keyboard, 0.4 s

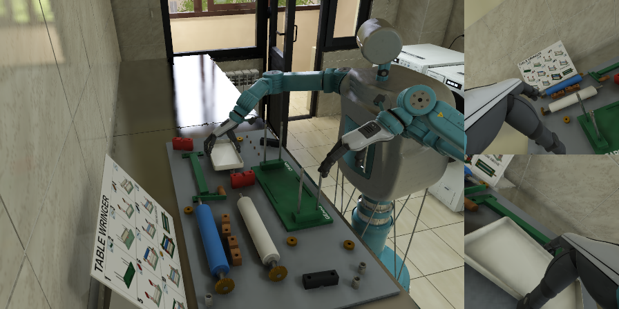R -51 670 1178, 1 99 -11, -99 -1 -15, 96, tips 16 -15 121, 21 106 124, 4 107 122. L 262 456 719, -22 96 16, 89 13 44, 96, tips 15 12 123, 21 -106 124, 4 -106 125. Base. Camera 713, -1 50 87, 100 2 0

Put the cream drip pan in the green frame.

R> r4 x5 thumb 0 3 1 index -1 -4 1 middle 0 -4 2
